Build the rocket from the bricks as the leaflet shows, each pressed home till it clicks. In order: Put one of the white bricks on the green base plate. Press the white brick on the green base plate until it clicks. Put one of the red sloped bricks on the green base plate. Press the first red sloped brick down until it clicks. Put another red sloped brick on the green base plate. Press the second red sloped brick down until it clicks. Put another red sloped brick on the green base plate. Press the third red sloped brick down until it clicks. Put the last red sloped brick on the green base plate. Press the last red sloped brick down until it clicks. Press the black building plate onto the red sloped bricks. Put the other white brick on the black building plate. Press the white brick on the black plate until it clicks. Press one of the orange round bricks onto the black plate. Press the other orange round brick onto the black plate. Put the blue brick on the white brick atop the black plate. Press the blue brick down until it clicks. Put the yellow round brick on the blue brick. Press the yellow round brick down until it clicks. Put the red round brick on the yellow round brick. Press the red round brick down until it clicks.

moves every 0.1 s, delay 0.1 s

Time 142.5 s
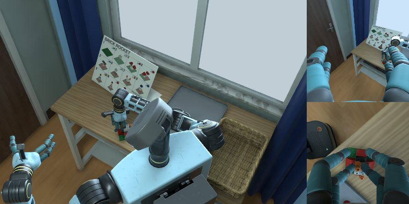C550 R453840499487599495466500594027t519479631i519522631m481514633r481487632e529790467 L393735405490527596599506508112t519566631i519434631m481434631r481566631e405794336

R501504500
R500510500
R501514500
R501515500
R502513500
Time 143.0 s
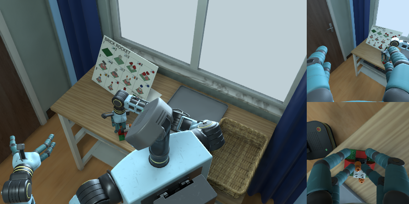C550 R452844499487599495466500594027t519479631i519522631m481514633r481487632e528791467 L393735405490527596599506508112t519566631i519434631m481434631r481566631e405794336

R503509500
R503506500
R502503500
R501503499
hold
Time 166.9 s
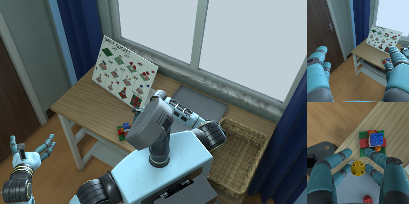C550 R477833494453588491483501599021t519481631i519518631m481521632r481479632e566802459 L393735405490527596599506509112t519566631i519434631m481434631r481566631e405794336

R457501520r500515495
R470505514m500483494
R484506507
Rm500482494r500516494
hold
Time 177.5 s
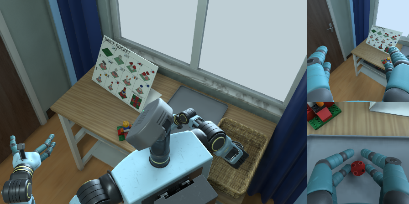C550 R512853509446578531550500587005t519488628i519510627m481521631r481479631e589805432 L393735405490527596599506508112t519566631i519434631m481434631r481566631e405794336

R501500499
Rm500496500r500503500
Rm500495500r500505499
Rm500494500
R500498500m500493499r500506499
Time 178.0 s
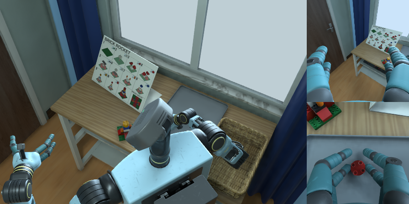C550 R512853508446578531550500587020t519482631i519518631m481522632r481478632e589805431 L393735405490527596599506508112t519566631i519434631m481434631r481566631e405794336

R500488500
R498476500500499500500m500493498r500507498
R488464498500497500500m500492498r500508498
R475458497500493501500r500509498
R460459496500490501500m500491497
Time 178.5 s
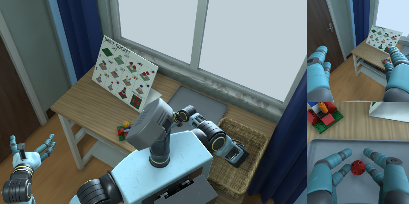C550 R510847508446578531549500587021t519481631i519518631m481522632r481478632e590804433 L393735405490527596599506508112t519566631i519434631m481434631r481566631e405794336

R450464495500487500500r500510497
R444471495500485500500m500490497
R441475494500484500500m500490497r500511497
R440479494500484501500
R439482494500484501500m500489496r500512496
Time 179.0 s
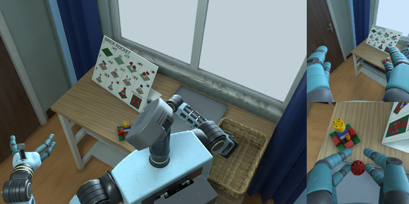C550 R489832506441578520532500595021t519481631i519518631m481521632r481478632e579805446 L393735405490527596599506508112t519566631i519434631m481434631r481566631e405794336

R439486494500484501500
R441490494500485500500m500488496r500513496
R453498494500488501500m500488496
R467506496500491501500m500487496r500513496
R484508497500495501500
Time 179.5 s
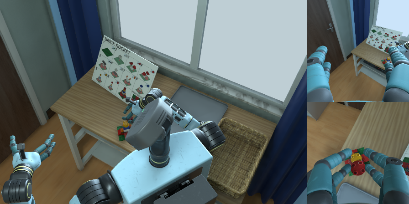C550 R464827504438578506510500599021t519481631i519518631m481521632r481479632e558804458 L393735405490527596599506509112t519566631i519434631m481434631r481566631e405794336

Rm500486495r500514495
R500501499
Rr500515495
Rm500485495
Rr500516495
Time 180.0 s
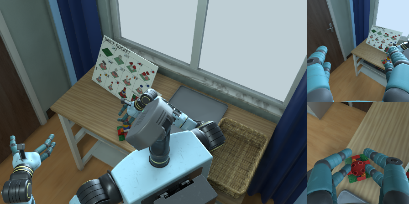C550 R459829503438578504506500600021t519481631i519518631m481521631r481479631e555804458 L393735405490527596599506508112t519566631i519434631m481434631r481566631e405794336

R501502500500501500500m500484495
R501504501500502500500
R502505501m500483494r500517494
R502505500
R502505500
R501504500m500482494r500518494
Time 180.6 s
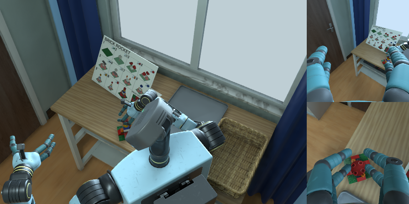C550 R459831504438578505508500600021t519481631i519518631m481521631r481479631e555804458 L393735405490527596599506508112t519566631i519434631m481434631r481566631e405794336

R501503500
Rr500519493
Rm500481493
hold
Rm500480493r500520493
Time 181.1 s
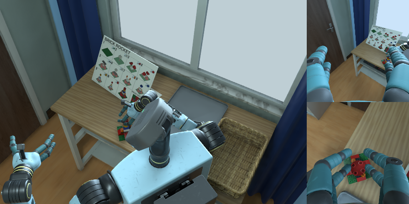C550 R459832504438578505508500600021t519481631i519518631m481521631r481479631e555805458 L393735405490527596599506508112t519566631i519434631m481434631r481566631e405794336

Rt500490500i500509500m500501499r500499499
Rm500510500r500491500
Ri500509500
Rm500511500r500490500
R501499499i500502500m500503500r500495500
Rm500499500r500499500
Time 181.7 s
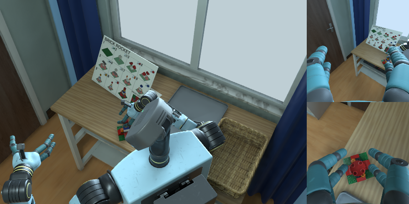C550 R459832504438578505508500600040t519472631i519528631m481531631r481470631e555805458 L393735405490527596599506508112t519566631i519434631m481434631r481566631e405794336

Rm500497500r500502500
hold
Rr500502500
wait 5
R502499500
hold
hold
hold
R501489499500498500500t500506500i500494500m500494500r500506500
